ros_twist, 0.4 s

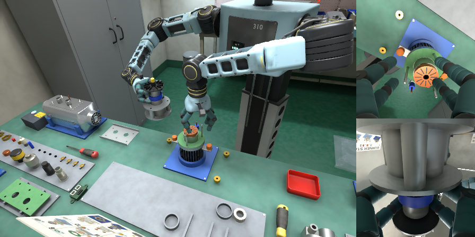R 461 -172 285, 10 99 0, -99 10 0, 41, tips 19 -29 130, 19 29 131, -19 25 130, -19 -25 130. L 424 26 218, 0 1 -100, 81 -59 -1, 53, tips 19 35 131, 19 -35 131, -19 -35 131, -19 35 131. Base. Camera 825 423 693, -49 -62 -61, -75 66 -8

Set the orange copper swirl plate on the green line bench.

right_twist: {linear: {x: 0.000, y: 0.000, z: 0.000}, angular: {x: 0.00, y: 0.00, z: 0.00}}
right_gripper: {position: 0.026}
right_thumb: {thumb_x: 0.000, thumb_y: 0.000, thumb_z: 0.000}
right_index: {index_x: 0.000, index_y: 0.000, index_z: 0.000}
right_middle: {middle_x: 0.000, middle_y: 0.000, middle_z: 0.000}
right_ring: {ring_x: 0.000, ring_y: 0.000, ring_z: 0.000}
left_twist: {linear: {x: -0.011, y: -0.078, z: -0.015}, angular: {x: 0.00, y: 0.00, z: 0.00}}
left_gripper: {position: 0.054}
left_thumb: {thumb_x: 0.000, thumb_y: 0.000, thumb_z: 0.000}
left_index: {index_x: 0.000, index_y: 0.000, index_z: 0.000}
left_middle: {middle_x: 0.000, middle_y: 0.000, middle_z: 0.000}
left_ring: {ring_x: 0.000, ring_y: 0.000, ring_z: 0.000}
cmd_vel: {linear: {x: 0.000, y: 0.000}, angular: {z: 0.000}}
